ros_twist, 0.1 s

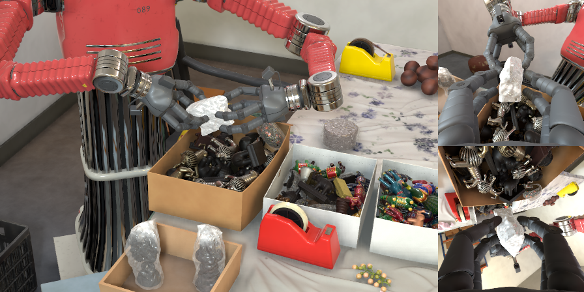R 540 94 253, -1 83 -55, -90 23 36, 24, tips 19 -22 145, 18 18 145, -18 25 146, -18 -27 146. L 565 146 257, -31 -91 -27, -95 30 7, 45, tips 19 30 146, 18 -31 147, -18 -32 147, -18 30 147. Camera 1972 -308 1042, -82 26 -51, 29 96 2

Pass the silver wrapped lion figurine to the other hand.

right_twist: {linear: {x: 0.000, y: 0.000, z: 0.000}, angular: {x: 0.00, y: 0.00, z: 0.00}}
right_gripper: {position: 0.009}
right_thumb: {thumb_x: 0.000, thumb_y: 0.000, thumb_z: 0.000}
right_index: {index_x: 0.010, index_y: -0.002, index_z: -0.001}
right_middle: {middle_x: 0.010, middle_y: -0.007, middle_z: -0.013}
right_ring: {ring_x: 0.010, ring_y: 0.002, ring_z: -0.005}
left_twist: {linear: {x: 0.000, y: 0.000, z: 0.000}, angular: {x: 0.00, y: 0.00, z: 0.00}}
left_gripper: {position: 0.053}
left_thumb: {thumb_x: 0.000, thumb_y: 0.000, thumb_z: 0.000}
left_index: {index_x: 0.000, index_y: 0.015, index_z: 0.005}
left_middle: {middle_x: 0.000, middle_y: 0.000, middle_z: 0.000}
left_ring: {ring_x: 0.000, ring_y: 0.000, ring_z: 0.000}
